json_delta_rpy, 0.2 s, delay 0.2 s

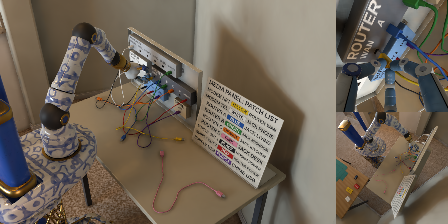R 674 81 965, 66 -24 -71, -70 15 -70, 7, tips 0 -19 147, 9 0 142, -6 0 141. Base. Camera -569 -1078 2030, 62 50 -60, 63 -78 0

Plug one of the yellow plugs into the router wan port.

{"arm": {"position": {"x": 4.7, "y": -1.4, "z": 0.5}}}
